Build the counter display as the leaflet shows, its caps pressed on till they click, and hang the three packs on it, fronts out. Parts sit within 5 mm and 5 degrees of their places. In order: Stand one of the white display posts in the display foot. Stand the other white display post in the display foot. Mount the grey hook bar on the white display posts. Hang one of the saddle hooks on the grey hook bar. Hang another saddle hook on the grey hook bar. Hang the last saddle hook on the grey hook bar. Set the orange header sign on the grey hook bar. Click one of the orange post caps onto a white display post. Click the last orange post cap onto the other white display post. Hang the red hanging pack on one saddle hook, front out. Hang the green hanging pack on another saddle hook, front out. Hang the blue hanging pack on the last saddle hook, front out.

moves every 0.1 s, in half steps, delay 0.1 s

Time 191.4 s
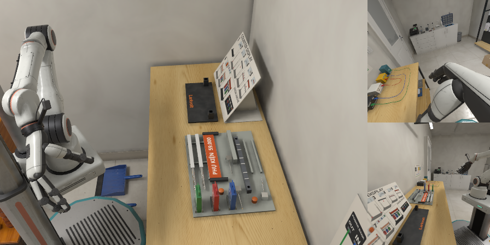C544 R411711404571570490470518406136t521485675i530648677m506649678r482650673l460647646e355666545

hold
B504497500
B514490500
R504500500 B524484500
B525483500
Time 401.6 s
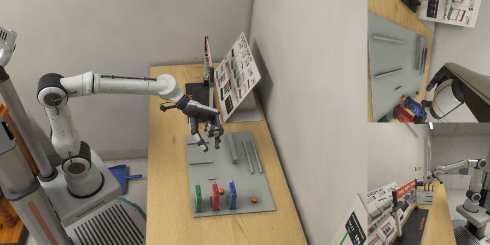C544 R519755477523561424587522544016t521539676i521593678m509562605r486557594l470555585e378684485

R523532437520528491500
R523532437520528491500
R522532438519526488500
R521536440519526488500
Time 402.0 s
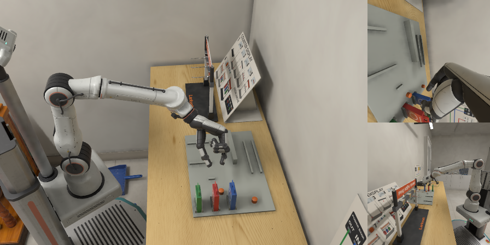C544 R524764462510573432597509523017t521539676i521593678m509562605r486557594l470555585e386685485

R520538444518526490500
R519540451515522491500
R513538464510516492500
R508534479504508493500
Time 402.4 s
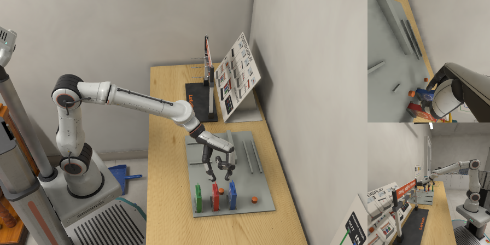C544 R527773452503580441600501507017t521539676i521593678m509562605r486557594l470555585e393686484

R503520492
R499506497498500499500
R499496502
hold
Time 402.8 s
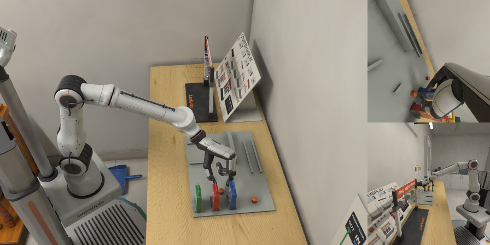C544 R528776451504581441600499506017t521539676i521593678m509562605r486557594l470555585e395686484

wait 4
R499498502
hold
hold
hold
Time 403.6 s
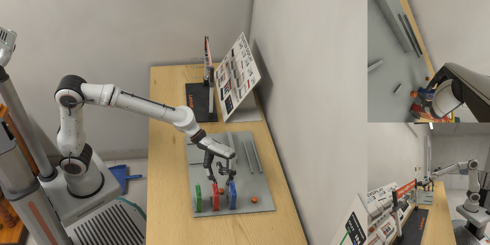C544 R528776451504580441600499506017t521539676i521593678m509562605r486557594l470555585e395686484

R497520501
R498540503
R498546503502498501500
R499540502
R498532499
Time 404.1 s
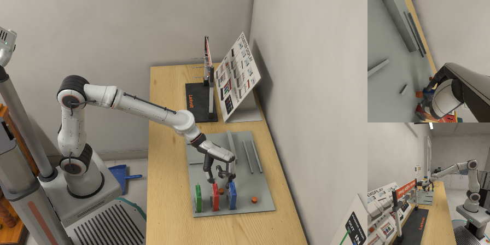C544 R528783452504581441600500506017t521539676i521593678m509562605r486557594l470555585e398687484

R497524501
R497512501
hold
hold
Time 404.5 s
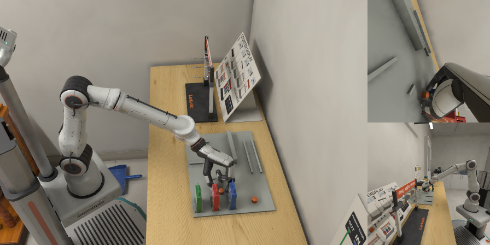C544 R527788452504581441600500507017t521539676i521593678m509562605r486557594l470555585e399687484

R500498500
Rt500502501i500497500
Rt500504501i500494500
Rt500505500
Rt500506500i501494500
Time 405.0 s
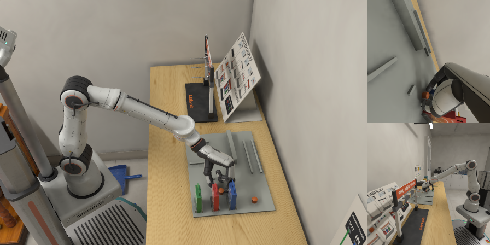C544 R528788452504581441600500507011t521543677i522588678m509562605r486557594l470555585e399687484

Rt500505500i501494500
Rt500505500i501494500
Rt501506498i501494498
Rt502517494i503483493m500500496r500500496l501501497
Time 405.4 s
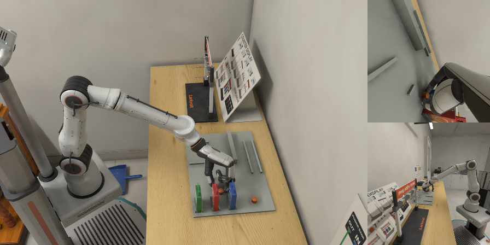C544 R528788452504581441600500507006t521546677i522585679m509562605r486557594l470555585e399687484

Rt503527490i504474489m500499495l501501496
Rt503529489i504472488m500500495r500500496
Rt503529490i505472489m500500495r500500496l501501496
Rm500500495r500500496
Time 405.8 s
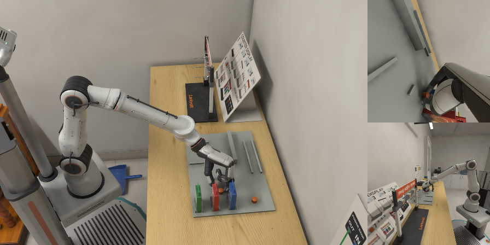C544 R528788452504581441600500507004t521547676i522583678m509562600r486557589l470556581e399687484

Rm500500496r500501496l500501497
Rm500500496r500501496l500501497
Rm500500496r500501496l500501497
R497494501m500500496r499501496l500501497
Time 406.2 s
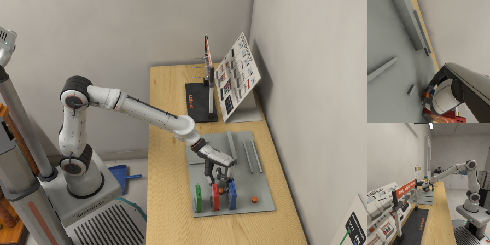C544 R528788452504581441600500507004t521547676i523583678m510562594r486558584l470558576e399687484

R497474501m500501496l500501497
R500450504r499502498
R501432522499496502500m500502498
R502426542497490505500
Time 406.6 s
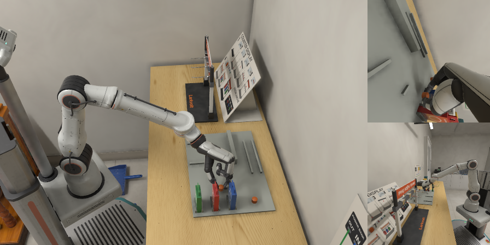C544 R528779454505581441600500508005t521547676i523583678m510563589r486560580l469559573e395686484

R504426561496486507500t504529490r500502499
R504426578495484508500
R500432583496482510500
R499434584498482511500
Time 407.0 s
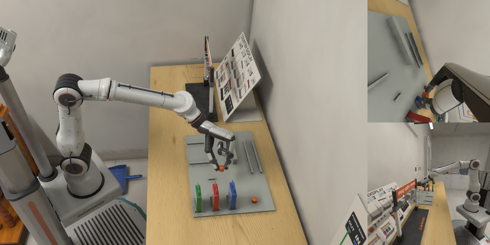C544 R529765467507579439598505518005t521547676i523584678m510564589r486561580l469559572e392685486

R499436584501482510500
R498436586504482509500
R495434584505482508500
R494434581505482508500
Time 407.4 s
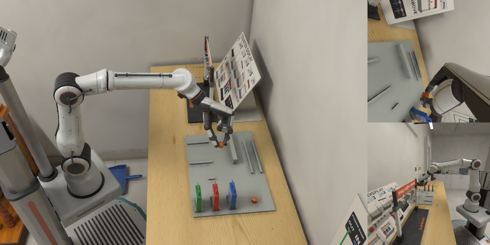C544 R529751485510579440594512531005t521547676i523584678m510564589r486561580l469559572e392685487

R494434581506480506500
R496434582507480504500
R495434584508480503500
R495436580506480501500t505529490
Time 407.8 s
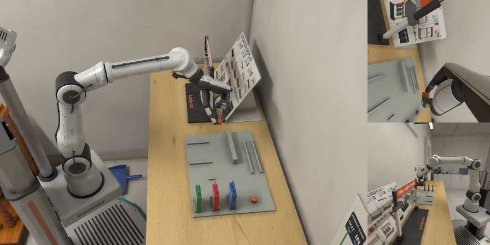C544 R528735506517582445587513547005t521547676i523584678m510564589r486561580l469559572e393686490

R494436581507478500500
R494438581507476500500
R493436583507476497500
R493440583508476495500
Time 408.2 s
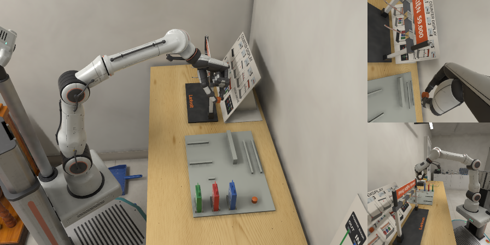C544 R528723522525584451579511560005t522547676i523584678m510564589r486561580l469559572e395686491

R491442586508474495500
R489446585504472493500
R487450586504470490500
R483454588505470492500
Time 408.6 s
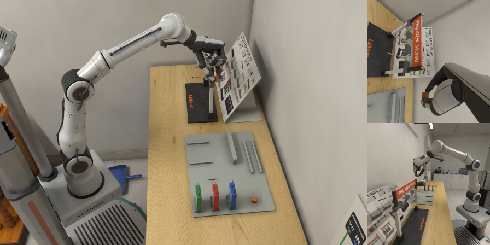C544 R526710544540583462563505577005t522547676i523584678m510564589r486561580l469559572e397687495

R481462584505472492500
R482476574504474490500
R484492556503480492500
R488504538501488494500
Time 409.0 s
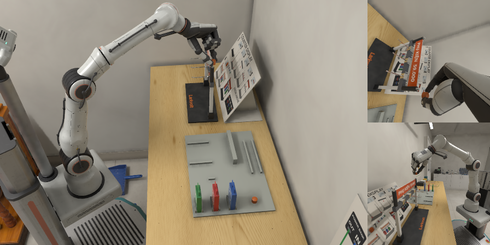C544 R524704560550581471549501587005t522547676i523584678m510564589r486561580l469559572e398687497

R495506516502494497500
R498502503
hold
hold
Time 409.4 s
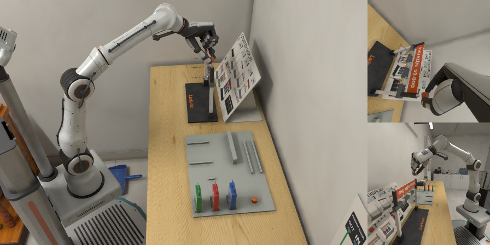C544 R523705564553581473546500589005t522547676i523584678m510564589r486561580l469559572e396687497

hold
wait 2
R498498496
R499498494
hold
